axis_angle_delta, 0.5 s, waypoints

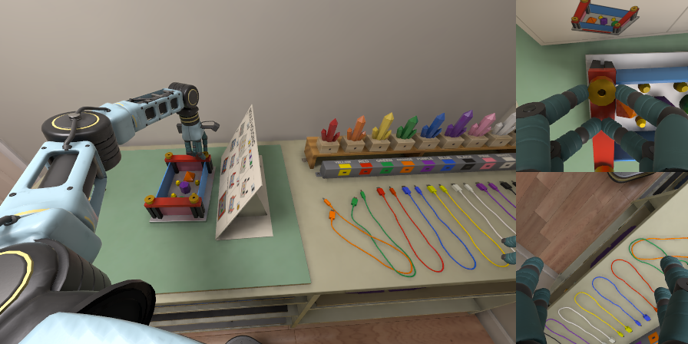R 431 -339 274, 0 0 -100, 24 97 0, 112, tips 19 -66 131, 19 66 131, -19 66 131, -19 -66 131. L 549 494 118, 0 -1 -100, -90 -44 1, 22, tips 19 19 130, 19 -19 131, -19 -7 127, -19 6 127. Base. Head 27 45. Camera 127 37 604, 63 32 -71, 45 -89 0

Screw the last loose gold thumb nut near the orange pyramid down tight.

right position: 0.0 0.0 0.0; index: 0.0 0.0 0.0; middle: 0.0 0.0 0.0; ring: 0.0 0.0 0.0
left position: 2.2 -0.3 -0.1; rotation: 0.00 0.00 -1.00 70.0; gripper: 0.8; thumb: 0.0 -0.9 -0.3; index: 0.0 1.6 -0.5; middle: 0.0 0.1 -0.1; ring: 0.0 -0.1 -0.1
base: 0.0 0.0 0.0
